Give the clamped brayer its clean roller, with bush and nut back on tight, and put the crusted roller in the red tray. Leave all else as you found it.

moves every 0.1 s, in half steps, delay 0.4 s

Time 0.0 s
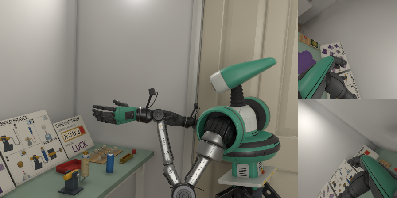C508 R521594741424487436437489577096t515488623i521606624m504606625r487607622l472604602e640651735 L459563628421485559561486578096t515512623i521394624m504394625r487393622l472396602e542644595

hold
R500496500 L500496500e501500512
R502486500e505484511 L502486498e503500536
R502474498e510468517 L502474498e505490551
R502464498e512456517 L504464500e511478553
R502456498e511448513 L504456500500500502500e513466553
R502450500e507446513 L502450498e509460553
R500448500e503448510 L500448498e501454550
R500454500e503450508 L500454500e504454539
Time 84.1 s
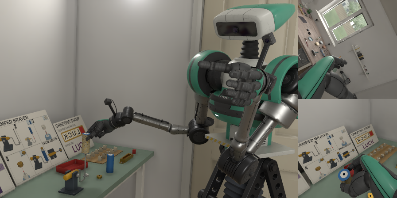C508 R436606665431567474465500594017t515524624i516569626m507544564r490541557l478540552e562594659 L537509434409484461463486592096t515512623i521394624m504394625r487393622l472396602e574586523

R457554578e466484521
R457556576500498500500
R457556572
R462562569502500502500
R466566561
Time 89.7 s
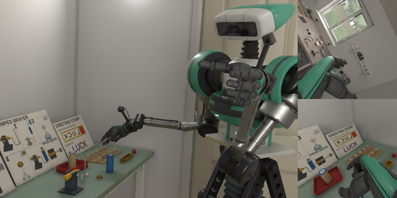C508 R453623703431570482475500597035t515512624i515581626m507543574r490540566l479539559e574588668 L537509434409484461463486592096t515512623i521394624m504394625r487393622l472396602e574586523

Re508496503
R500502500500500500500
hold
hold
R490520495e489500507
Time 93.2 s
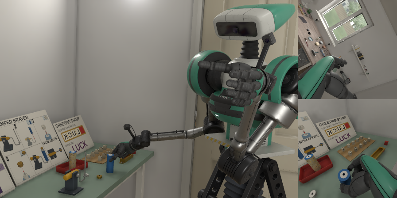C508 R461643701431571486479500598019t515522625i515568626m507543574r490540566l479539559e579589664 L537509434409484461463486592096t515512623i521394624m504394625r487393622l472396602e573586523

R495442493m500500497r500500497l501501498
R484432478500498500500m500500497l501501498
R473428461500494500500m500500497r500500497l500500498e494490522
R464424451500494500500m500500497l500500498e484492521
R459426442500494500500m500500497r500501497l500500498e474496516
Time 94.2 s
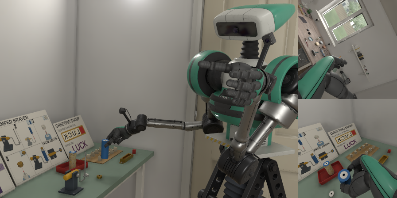C508 R453620690432571483476500597017t515523624i516565625m507544566r491540559l479540553e578586670 L537509434409484461463486592096t515512623i521394624m504394625r487393622l472396602e573586523

R458466438500492502500t502519496m500501499r500502499l500501499
R470482455500494500500
R482502474500496500500
R493518491
R500520498
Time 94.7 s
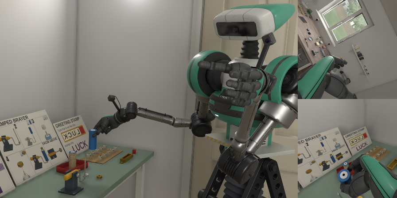C508 R441605671433571478468500595018t515523624i516565625m507545563r490542556l478541552e564588670 L537509434409484461463486592096t515512623i521394624m504394625r487393622l472396602e574586523

R502510500
hold
Rt503519495i502482495
hold
R500500500498500500500
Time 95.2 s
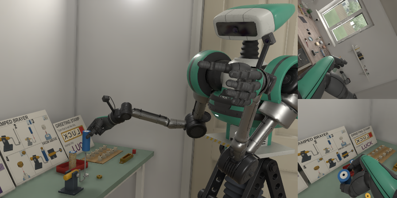C508 R436606665434571476466500594018t515523625i516565625m507545562r490543556l478542551e559589668 L537509434409484461463486592096t515512623i521394624m504394625r487393622l472396602e574586523

R498502502496500498500
R496504504496500498500
R496506504
R498506502498500500500
R500508498
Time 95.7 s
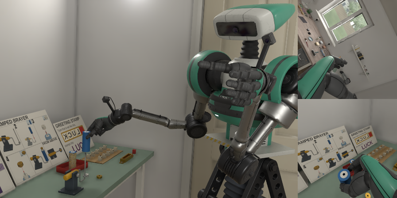C508 R436606665434571475466500594018t516523624i515566626m507545562r490543556l478542551e559589668 L537509434409484461463486592096t515512623i521394624m504394625r487393622l472396602e574586523

R500512498
R502516500e502498502
R502514500
hold
hold
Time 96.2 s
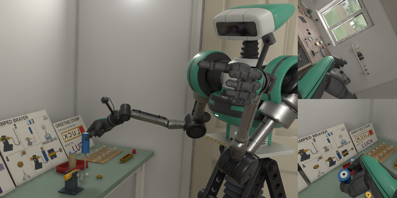C508 R435608665435571474466503594018t516523624i515566626m507545562r490543556l478542551e559589668 L537509434409484461463486592096t515512623i521394624m504394625r487393622l472396602e574586523

R500526498t500519495i503481494
R498548498
R500566500
R500574500t497518495e503508488
R500578500
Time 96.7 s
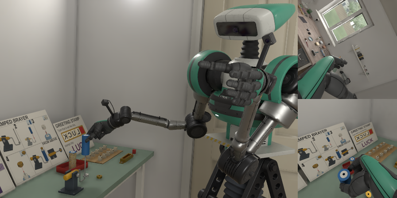C508 R435611665435571474466503594018t516523624i515566626m507545562r490543556l478542551e559589668 L537509434409484461463486592096t515512623i521394624m504394625r487393622l472396602e574586523

R500576500
R500564500
R500550500
R500528500
R502518500
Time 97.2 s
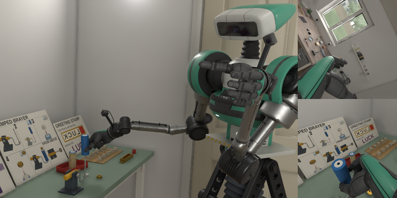C508 R435624665434570474465503594018t517523624i515565626m507545562r490543556l478542551e560591665 L537509434409484461463486592096t515512623i521394624m504394625r487393622l472396602e574586523

R502510500
hold
hold
hold
Rt502514497i502486496
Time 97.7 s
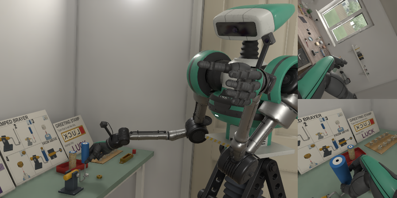C508 R435636665435571474466503594018t513523624i515566626m507545562r490543556l478542551e560593661 L537509434409484461463486592096t515512623i521394624m504394625r487393622l472396602e573586523

Rt501505499i501495499
Rt500499500i500501500
Ri500501500
Rt500498500i500502500
Rt500498500i500502500
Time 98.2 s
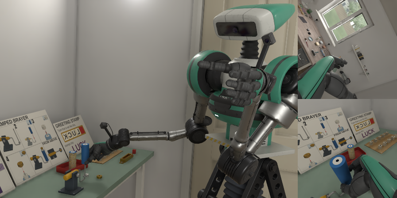C508 R435636665435571474466503594018t514523624i515566626m507545562r490543556l478542551e560593661 L537509434409484461463486592096t515512623i521394624m504394625r487393622l472396602e573586523

Rt500495500i500507500m500499502r500499501l500499501
Rt501490500i500512500m500498506r500499502
Rt501492500m500498507r500498506l501498505
Rt501497500m500499507r500499504l500499503
Rm499500506r500497504l501498506
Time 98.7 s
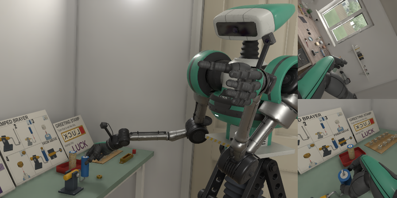C508 R435636665435571474466503594022t514520624i515568626m507545562r490543556l478542551e560593661 L537509434409484461463486592096t515512623i521394624m504394625r487393622l472396602e573586523

Rr500499505
Rm500500503l501499504
hold
Rr500500502
Rr500500501
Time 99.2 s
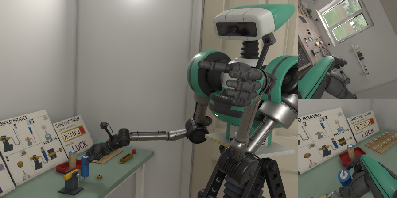C508 R435636665435571474466503594035t514512624i515580626m507543570r490541561l478540555e560593661 L537509434409484461463486592096t515512623i521394624m504394625r487393622l472396602e573586523

hold
R502496500t500503500i500497499
R508480503t500505500i500494499
R514462505i500495500e514490523
R515450507t500504500i500496500
R517448510t501505500i501495500
R512448517500502498500t502523495i503478495m500500498r500501498l500501498
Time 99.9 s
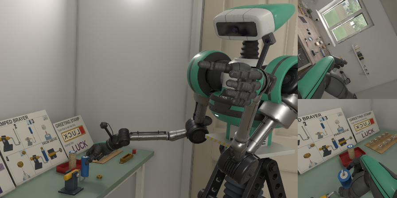C508 R435636665435571474466503594033t515514624i515580626m507543574r490540566l479539559e560593661 L537509434409484461463486592096t515512623i521394624m504394625r487393622l472396602e573586523

R507456529503506494500t500501500i500499500m500501500r500501500l500500501
R500484548507510491500i499505501r500500501l500500501
R495520558507512489500e479492512
R494556546505510490500e480498500
R495580528505506494500e485506487
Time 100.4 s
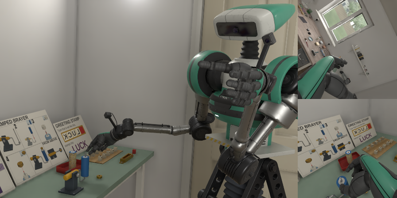C508 R439625667435571474466503594023t515520624i515572625m507543574r490540566l479539559e564590666 L537509434409484461463486592096t515512623i521394624m504394625r487393622l472396602e573586523

R499590516502504496500e486512479
R499588510e484512476
R499572506502502498500e484510478
R500554504502502498500e488508483
R502530502
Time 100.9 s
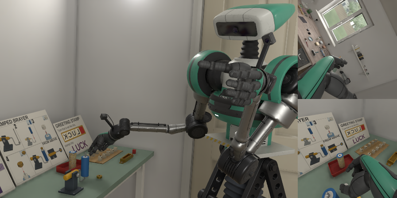C508 R438631680439578483475501597024t515520624i515573626m507544574r490540566l479539560e560590667 L537509434409484461463486592096t515512623i521394624m504394625r487393622l472396602e574586523

hold
R500500500
hold
hold
R492516499
